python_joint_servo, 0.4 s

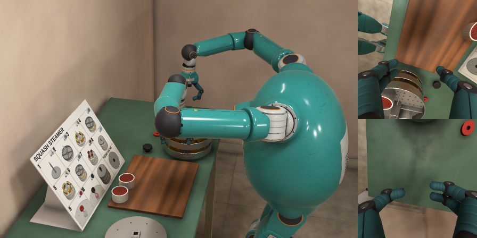R joints 82 69 -72 97 93 -83 19, 485 -276 103, 1 1 -100, 89 45 1, 45, tips 0 -32 130, 12 31 131, -12 31 131. L joints 94 61 -74 119 -83 86 104, 381 136 151, 0 -1 -100, 90 44 0, 78, tips 0 48 146, 12 -47 147, -12 -47 147. Torso joints 481. Base. Camera -160 1551 1097, 31 -82 -49, -93 -36 2
right.servo_j([1.434, 1.205, -1.259, 1.694, 1.619, -1.455, 0.335])
right.gripper.move(0.045)
right.move_thumb(0.000, -0.032, 0.130)
right.move_index(0.012, 0.031, 0.131)
right.move_middle(-0.012, 0.031, 0.131)
left.servo_j([1.635, 1.066, -1.285, 2.083, -1.447, 1.498, 1.818])
left.gripper.move(0.078)
left.move_thumb(0.000, 0.048, 0.146)
left.move_index(0.012, -0.047, 0.147)
left.move_middle(-0.012, -0.047, 0.147)
torso.move(0.481)
base.move(0.000, 0.000, 0.000)

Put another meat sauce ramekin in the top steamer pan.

right.servo_j([1.433, 1.203, -1.260, 1.691, 1.618, -1.455, 0.333])
right.gripper.move(0.046)
right.move_index(0.012, 0.030, 0.131)
left.servo_j([1.518, 1.267, -1.292, 1.999, -1.480, 1.457, 1.043])
